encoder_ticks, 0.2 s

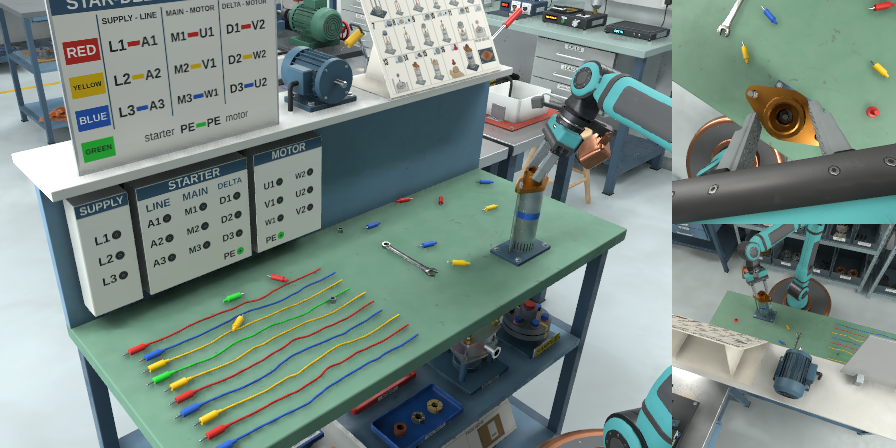R joints 22 -19 107 23 83 109, 496 -78 215, 28 31 -91, 75 -66 0, 52. Base. Camera -304 1097 811, 70 -53 -48, -60 -80 2
2295,1836,3265,2314,2994,3286,52,0,0,2048

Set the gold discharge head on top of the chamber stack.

2294,1836,3266,2314,2993,3286,57,0,0,2048
